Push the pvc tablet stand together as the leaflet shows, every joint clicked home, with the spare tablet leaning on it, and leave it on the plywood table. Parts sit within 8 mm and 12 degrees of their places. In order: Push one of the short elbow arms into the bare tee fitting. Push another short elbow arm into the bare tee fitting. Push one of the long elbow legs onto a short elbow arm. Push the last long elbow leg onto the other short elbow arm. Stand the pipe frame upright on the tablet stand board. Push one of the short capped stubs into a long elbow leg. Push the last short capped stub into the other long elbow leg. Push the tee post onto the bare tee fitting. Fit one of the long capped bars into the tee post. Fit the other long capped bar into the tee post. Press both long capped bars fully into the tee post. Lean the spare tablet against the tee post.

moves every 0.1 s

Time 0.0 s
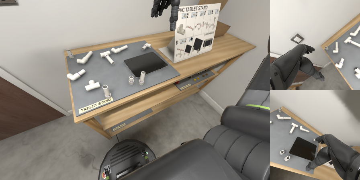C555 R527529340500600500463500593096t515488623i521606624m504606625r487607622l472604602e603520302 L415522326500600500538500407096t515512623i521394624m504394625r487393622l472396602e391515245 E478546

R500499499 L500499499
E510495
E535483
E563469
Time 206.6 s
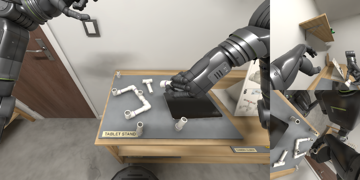C545 R532551304452559565460551424013t515532624i523559625m506560625r490543555l478542550e612562281 L468506340591536482460576449044t515482624i523423625m506424626r490460566l479461560e393560284 E500535

R500481504516491506500e504501496 L536516488481507501500
R500480505517491506500t499516495e504502496 L537516488481506501500
R499480505517490507500e503504497 L537516488481506501500e509509506
R499481505517490507500 L537516488481506500500e512512508
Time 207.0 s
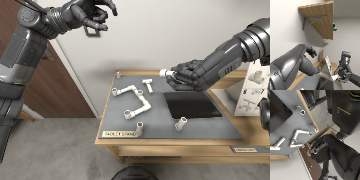C545 R531542307439539569464565432013t514532624i523559625m506561625r490543555l478542550e613563280 L483513335589530465454560435044t515482624i523423625m506424626r490460566l479461560e395562285 E500535

R499481506517491507500 L537517488480507500500
R499481506517491506500 L537516488481506500500
R498481505517491506500 L536516488481506501500
R498481505517491506500 L536516488481506501500
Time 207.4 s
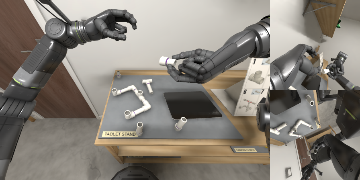C545 R530534309428517567466576445013t514532624i523559625m506561625r490543555l478542550e613566280 L497520330585519450447540425044t515482624i523423625m506424626r490460566l479461560e399566288 E500535

R498482505516491506500 L536516487482506500500
R499483505515492506500 L535515487484506500500e511503507
R499487504511494504500 L531512486487504500500
R499491502507496503500 L526507486492503500500
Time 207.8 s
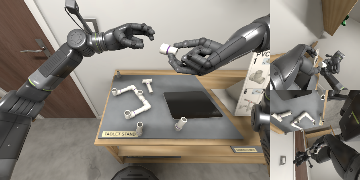C545 R529528311421500561466583455013t514532624i523559625m506561625r490543555l478542550e611569280 L510525324581508442442524422044t515482624i523423625m506424626r490460566l479461560e403566291 E500535

L518504488496501500500
L511501491
R499499499501500500500
L501499498
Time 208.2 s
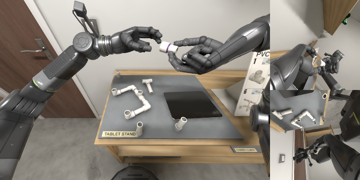C545 R529527311420498560465583457013t514532624i523559625m506561625r490543555l478542550e611570280 L514525322581506441441522422044t515482624i523423625m506424626r490460566l479461560e405567292 E500535

hold
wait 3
R498499498 L498499499
hold
L498499499
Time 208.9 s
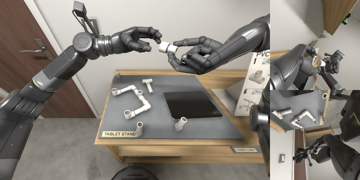C545 R529527311420498560465583457013t514532624i523559625m506561625r490543555l478542550e611570281 L514526322581507441441523422044t515482624i523423625m506424626r490460566l479461560e405567292 E500535

hold
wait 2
L502499497
L505500495499501499500
L510501492498503497500
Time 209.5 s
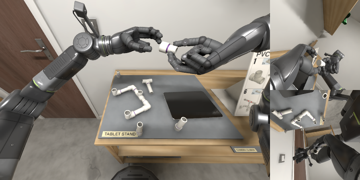C545 R529527311420498560465583457013t514532624i523559625m506561625r490543555l478542550e611570281 L515526321580506441441522422044t515482624i523423625m506424626r490460566l479461560e405567292 E500535

L512502491497503497500
Rt501515495 L512501490498502498500
L510500491
L507500492
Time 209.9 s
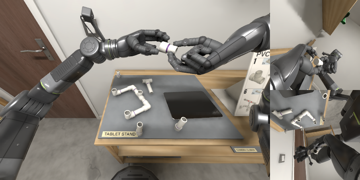C545 R529527311420498560465583457013t515532624i523559625m506561625r490543555l478542550e611570280 L520526318579502438439522424044t515482624i523423625m506424626r490460566l479461560e408569293 E500535

L504499495
L502499497
hold
hold
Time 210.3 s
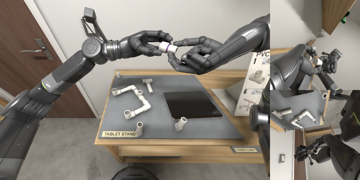C545 R529527311420498560465583457013t515532624i523559625m506561625r490543555l478542550e611570281 L521527317579502438439522424044t515482624i523423625m506424626r490460566l479461560e409569293 E500535

Lt500497500i500502500m500504499
Lt500492500i500508500m500509499
Lt500488500i500512500m500512500
Lt500489500i500511500m500511500
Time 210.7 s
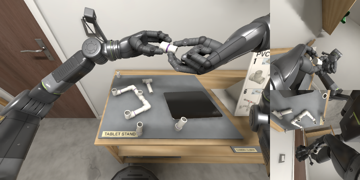C545 R529527311420498560465583457013t515532624i523559625m506561625r490543555l478542550e611570281 L521527317579502438439522424025t515473624i524433625m506434625r490460566l479461560e409569293 E500535

Lt500498500i500501500m500501500r500500499
Lt501488496i499504498m500505497r500500498l500500498
Lt502476491i499510496m500510495r500500497
Lt503470487i498514495m499514493r500500497l500500497
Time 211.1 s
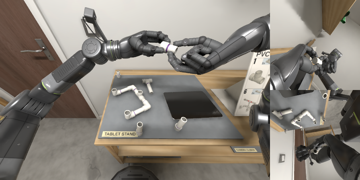C545 R529527311420498560465583457013t515532624i523559625m506561625r490543555l478542550e611570281 L521527317579502438439522424019t515469623i524436624m506435625r490460564l479461558e409569293 E500535

Lt503472489m499515494r500500497
Lt503472489i498514496m499517493r500500497l501499498
Lr500500497l501499498
Lt503471488m500516493r500500497l500499498
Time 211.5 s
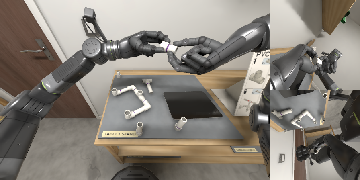C545 R529527311420498560465583457013t515532624i523559625m506561625r490543555l478542550e611570281 L521527317579502438439522424018t516470624i523437625m505436625r490460561l479460555e409569293 E500535

Lt502472489i498512496m500514494l500500498
Lt502473489i498511496r500499497l500500498
Lt502475490m500513494l500499498
Lt502476491i499510497m500513495
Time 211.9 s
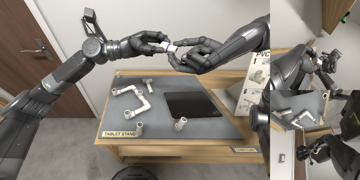C545 R529527311420498560465583457013t515532624i523559625m506561625r490543555l478542550e611570281 L521527317579502438439522424018t516470624i523437625m506436625r490459557l479459552e409569293 E500535

Rt500508498i499497499m500495498 Lm500512495r499499499l500499499
Rt501500500i500500501m500499500 Lt501480493i499508498m499511496l500499499
Rt500499500i500501500m500501500 Lt500485495i499506498m499508496r500499499
Rt500499500i500501500m500502500 Lt500486496m500508497r500499499
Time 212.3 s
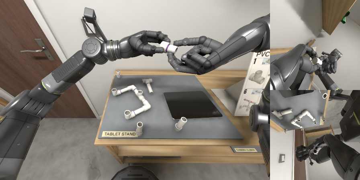C545 R529527311420498560465583457016t515530624i524560625m506562626r490543555l478542550e611570281 L521527317579502438439522424019t515470624i524437625m506435625r490458556l478458551e409569293 E500535

Rt500499499i500502499m500502499 Li499506498
Rt500498500i500503500m500503500 Lt500485495m500509497r500499499
Rt500491500i500511500m500509500r500498504l500499503 Lt501483495
Rt500490500i500512500m500511500 Lt501481494i499508498m499511496
